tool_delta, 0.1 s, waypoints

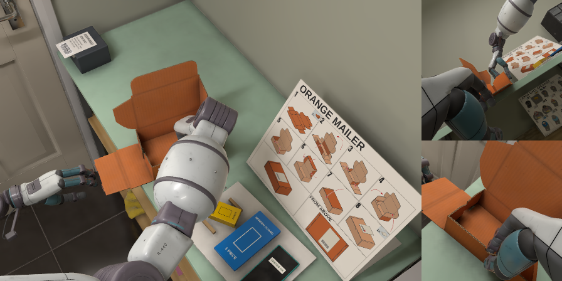R -53 1083 730, 8 99 -12, -53 15 84, 0, tips 23 47 153, 29 65 154, 6 63 152. L -362 1166 672, 72 61 32, -56 79 -24, 45, tips 21 -25 153, 30 -91 154, 6 -90 154. Base. Camera 1932, 0 81 58, 100 0 0

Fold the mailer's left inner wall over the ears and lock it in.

R500500512501500500501t502528488i499481492m500495497 L500510527492500499499i500501500m500500500 B500500500
